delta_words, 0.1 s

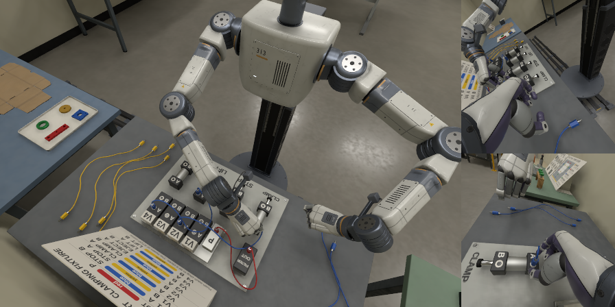R 110 823 277, 27 94 21, 62 0 -78, 20, tips 15 22 124, 14 71 125, 6 43 74, -10 40 66, -21 39 59. L 324 782 278, 14 97 17, 84 -3 -54, 17, tips 17 -24 106, 17 -69 107, 7 -43 74, -10 -40 66, -21 -39 60. Base. Camera 897, 3 82 57, 100 -3 0

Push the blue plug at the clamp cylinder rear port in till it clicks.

R right 0 open 1t500499500i500499500m500500500r500500500l500500500 L right 24 down 35 near 4 tipaway 8 tipright 4 open 1t499500500i500500500m500500499r500500500l500500500 B500500500
